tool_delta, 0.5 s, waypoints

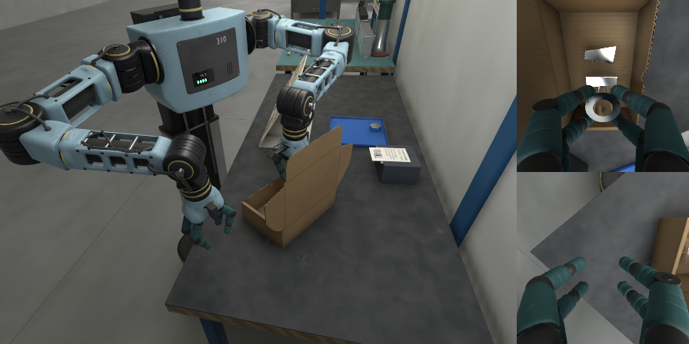R -137 516 442, 6 100 6, 74 -9 67, 40, tips 19 -28 131, 19 28 131, -19 28 131, -19 -28 131. L 68 511 627, 0 100 2, -67 -1 74, 20, tips 20 18 129, 19 -18 130, -19 -15 130, -19 15 129. Base. Camera 1435, -4 62 79, 100 6 0

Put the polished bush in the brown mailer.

R500499500500500500499t500500500i500500500m500500500r500500500 L598491576501502500485t498476487i502539474m502535477r502466479 B500500500
